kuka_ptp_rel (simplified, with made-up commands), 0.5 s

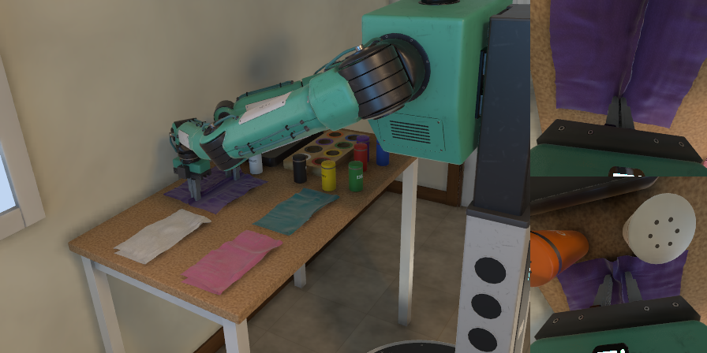R joints 63 6 -74 42 63 -78 -54, 738 -82 13, 0 1 -100, -100 1 0, 25. L joints 63 5 -72 39 61 -79 -57, 744 87 13, -1 1 -100, -100 0 1, 2. Torso joints 726. Base. Camera -359 1152 779, 56 -71 -43, -81 -58 -8

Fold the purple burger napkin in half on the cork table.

R: PTP_REL {A1 -0.02, A2 0.08, A3 -0.01, A4 0.18, A5 0.07, A6 -0.06, A7 -0.55}
R: GRIP(8.6)
L: GRIP(2.6)
